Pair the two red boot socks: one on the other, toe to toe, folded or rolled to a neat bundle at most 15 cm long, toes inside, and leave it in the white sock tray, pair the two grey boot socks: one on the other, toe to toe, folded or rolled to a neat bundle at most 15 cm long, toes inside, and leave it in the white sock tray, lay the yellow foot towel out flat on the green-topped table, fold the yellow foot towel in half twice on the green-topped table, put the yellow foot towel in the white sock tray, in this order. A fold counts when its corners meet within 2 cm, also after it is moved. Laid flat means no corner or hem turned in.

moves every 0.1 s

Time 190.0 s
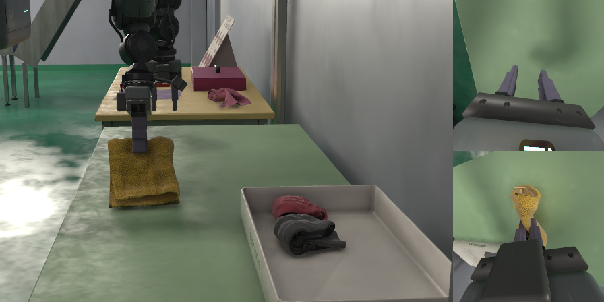C514 R455592610502596471493529596010e464479574 L460589720501600500600499506043e415489769

R502461485
R505463484499501500500
R511471475499502500500
R516479467499503500500
R520485460500505500500
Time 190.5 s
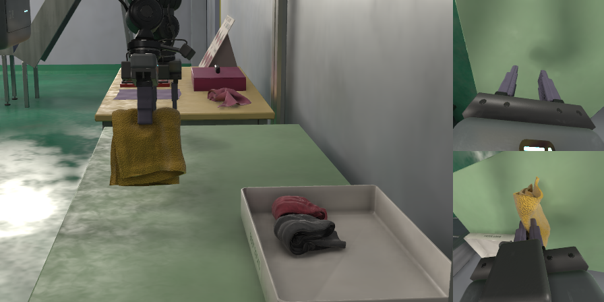C514 R461573596501596471497529596010e459465559 L460589720501600500600499506043e415489769

R522488456500505500500e486491457
R523490454500505500500e484492459
R523490454500506500500e483495461
R523489455500506500500e482497464
R523489455500505500500e482498468
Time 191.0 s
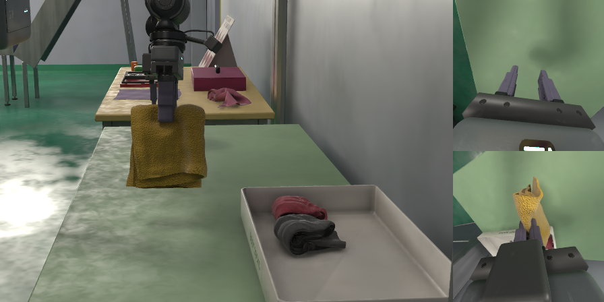C514 R474567570497596472506528596010e449461536 L460589720501600500600499506043e415489769

R523491456500505499500e483499472
R523493457500506499500e485501477
R522495459500506500500e488503481
R520497461500505500500e490504484
R520498462500505499500
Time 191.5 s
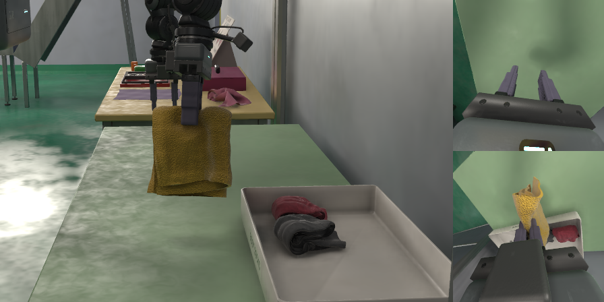C514 R484564549495596474514527595010e441463523 L460589720501600500600499506043e415489769

R520499462500505499500
R520500461500505499500
R520500461500505499500
R519499462500505500500
R519498462500505500500
